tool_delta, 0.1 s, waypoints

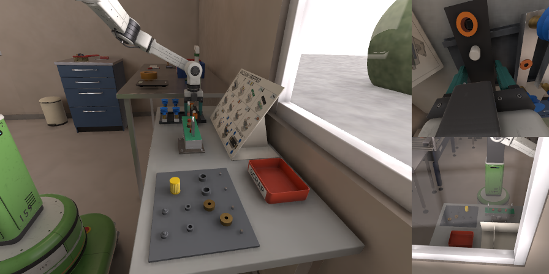R -56 364 1001, 0 100 0, -99 0 -16, 65. Base. Camera 395, 2 45 89, 100 -3 0

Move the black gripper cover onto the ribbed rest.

R500500499500500499504 B500500500
